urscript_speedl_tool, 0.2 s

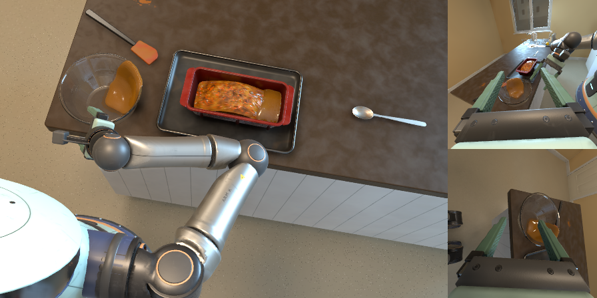R -258 928 410, -42 73 54, 28 -47 84, 70. L -421 760 426, 94 16 29, 29 3 -96, 80. Camera 1995, 6 93 36, 100 -6 0

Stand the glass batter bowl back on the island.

speedl(in_tool([0.002, 0.003, -0.025, 0.00, 0.00, 0.00]), a=5) # right
rq_move(0) # right
speedl(in_tool([0.000, 0.000, 0.000, 0.00, 0.00, 0.00]), a=5) # left
rq_move(0) # left
